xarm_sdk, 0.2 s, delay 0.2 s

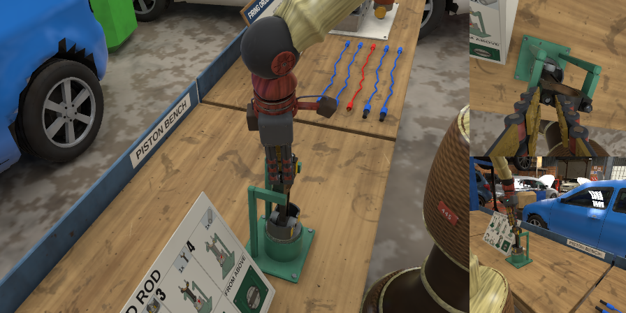R 617 -46 295, -14 -14 -98, -38 -91 19, 21. Base. Camera 845 473 814, -20 -73 -65, -95 30 -5
arm.set_servo_cartesian([617.2, -46.5, 294.9, 169.2, 4.0, -23.5])
arm.set_gripper_position(132)
base.move(0.0, 0.0, 0.0)

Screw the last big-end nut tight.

arm.set_servo_cartesian([617.7, -49.7, 294.5, 176.6, 10.9, 28.8])
